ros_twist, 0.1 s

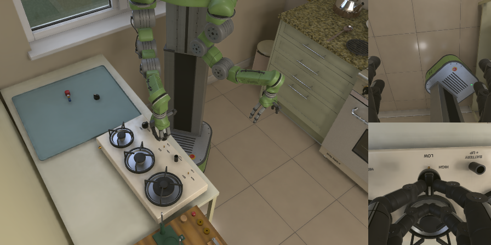R 572 31 975, 1 0 -100, 63 78 1, 6, tips 18 -11 147, 18 11 147, -18 4 146, -18 -6 146. L 228 516 910, 0 0 -100, 66 -75 0, 126, tips 18 74 147, 18 -74 147, -18 -74 147, -18 74 147. Base. Camera 1541 346 2235, -65 -13 -75, -24 97 3

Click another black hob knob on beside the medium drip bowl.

right_twist: {linear: {x: -0.002, y: 0.003, z: -0.115}, angular: {x: 0.00, y: 0.00, z: 0.00}}
right_gripper: {position: 0.000}
right_thumb: {thumb_x: 0.000, thumb_y: 0.000, thumb_z: 0.000}
right_index: {index_x: 0.000, index_y: 0.000, index_z: 0.000}
right_middle: {middle_x: 0.000, middle_y: 0.000, middle_z: 0.000}
right_ring: {ring_x: 0.000, ring_y: 0.000, ring_z: 0.000}
left_twist: {linear: {x: 0.000, y: 0.000, z: 0.000}, angular: {x: 0.00, y: 0.00, z: 0.00}}
left_gripper: {position: 0.126}
left_thumb: {thumb_x: 0.000, thumb_y: 0.000, thumb_z: 0.000}
left_index: {index_x: 0.000, index_y: 0.000, index_z: 0.000}
left_middle: {middle_x: 0.000, middle_y: 0.000, middle_z: 0.000}
left_ring: {ring_x: 0.000, ring_y: 0.000, ring_z: 0.000}
cmd_vel: {linear: {x: 0.000, y: 0.000}, angular: {z: 0.00}}
